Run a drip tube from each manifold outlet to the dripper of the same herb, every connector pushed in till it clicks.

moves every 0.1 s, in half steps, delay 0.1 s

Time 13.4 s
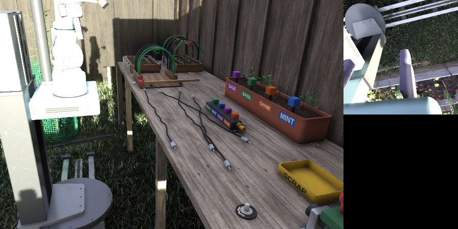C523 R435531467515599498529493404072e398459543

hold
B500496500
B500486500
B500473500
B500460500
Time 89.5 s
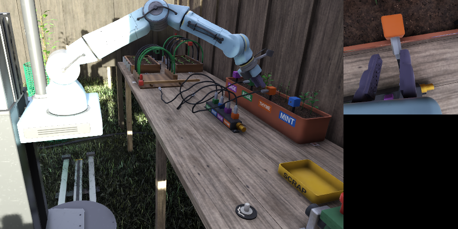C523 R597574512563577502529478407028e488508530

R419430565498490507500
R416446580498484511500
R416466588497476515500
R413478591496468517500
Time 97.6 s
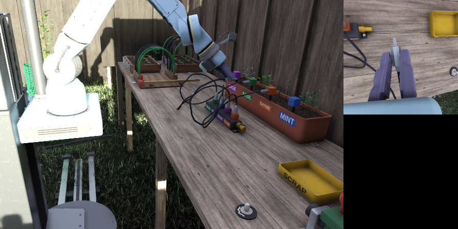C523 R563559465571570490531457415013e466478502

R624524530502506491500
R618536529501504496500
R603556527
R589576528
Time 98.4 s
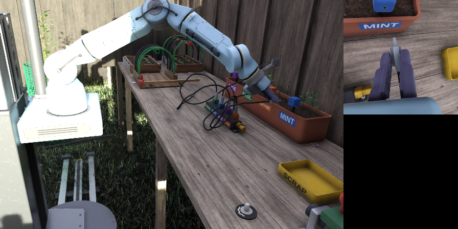C523 R601581473573568488526457414013e494510509

R535508516
R523502509
R511500504
hold
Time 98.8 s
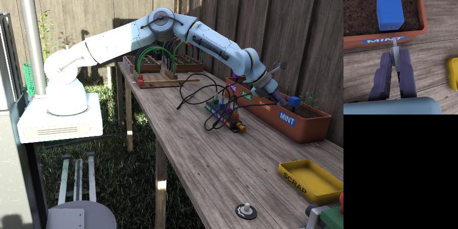C523 R608583475573567488526457414013e499521512

hold
hold
R505496503499498502500
R509494504497498505500
R510498506
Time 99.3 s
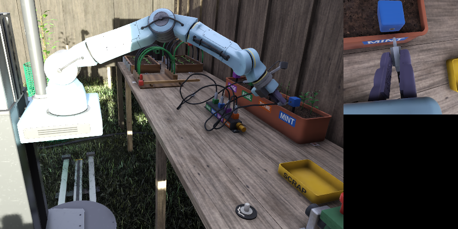C523 R608582476573568488527457414013e499522512

R509500504
R509498504
R512500505
R514502507
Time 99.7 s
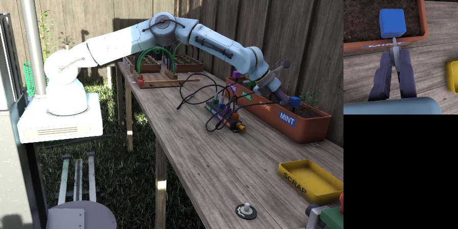C523 R610582477572569488528456415013e500526513

R516500506501498498500
R519498512
R524496515501498496500
R525498517501498494500
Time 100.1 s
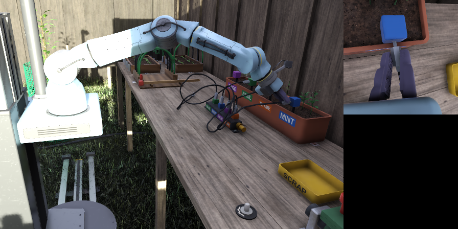C523 R612582477571569489528457415012e501529512

R525498519
R525498519502498493500
R523498517
R517500510501498496500
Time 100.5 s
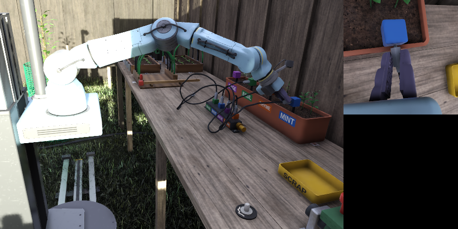C523 R613582478572569488528456415011e502529512

R509502502500500498500
R506502499500500500500
R504502499
R502502500
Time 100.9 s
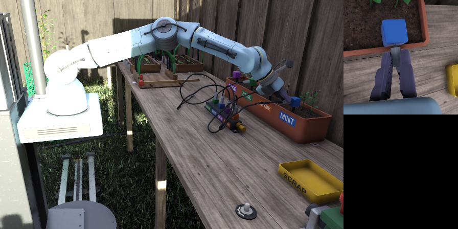C523 R613582478571569488528456415011e501529512

hold
hold
R510500508501500498500
R518496514501498496500
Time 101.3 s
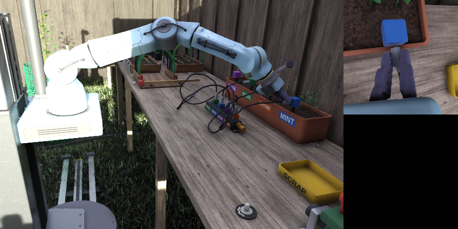C523 R613582478572569489528456415011e501529512

R523496519501498494500
R527494520502498491500
R528494522
R527496518
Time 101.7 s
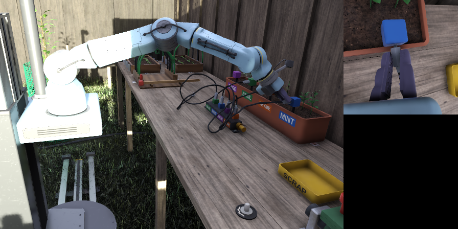C523 R613582478572569489528457414012e502529512

R519496510501498496500
R511498504500500498500
R506500501500500498500
R504500499500500500500
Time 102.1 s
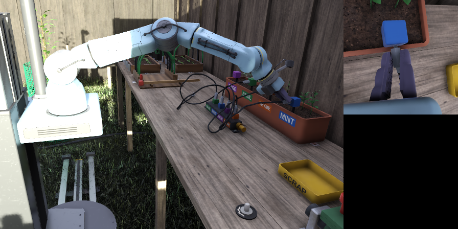C523 R613582478571569488528456415011e502529512

R502500500
hold
hold
R500500500500500500512
hold
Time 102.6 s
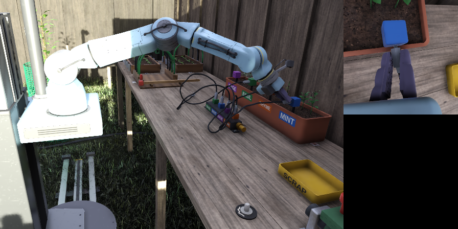C523 R613582478571569488528457415011e501529512

R500498500
R497498497500500498500
R480504486502500493500
R464512480504500491486
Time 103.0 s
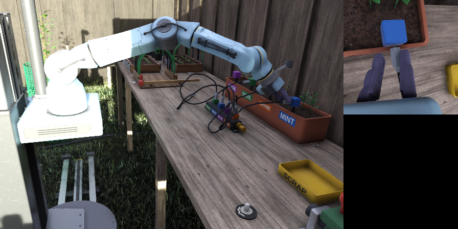C523 R612582477572568488528456415024e501528512

R471512489
R488508503500500498500
R498504507
R500500502
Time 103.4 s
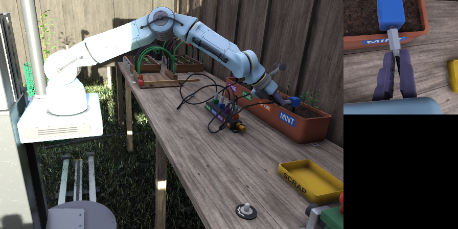C523 R607584475575566489526456414009e498520510

R505500503
R508500508
R515498513501500498500
R521498518501498496500
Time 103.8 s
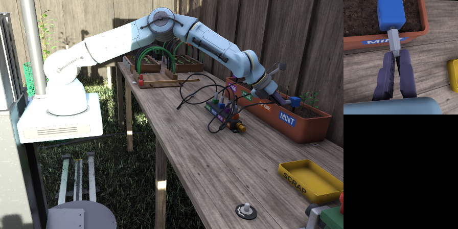C523 R608584475574566489526456414009e499521510

R528498522
R533498525503498495500
R533498525
R530500522
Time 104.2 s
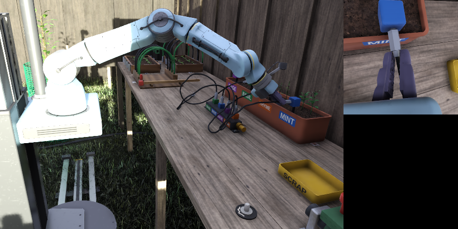C523 R608583476574566489525456414009e499522511

R517500512501498498500
R507502504500498500500
R502502500
R498502499500500498500
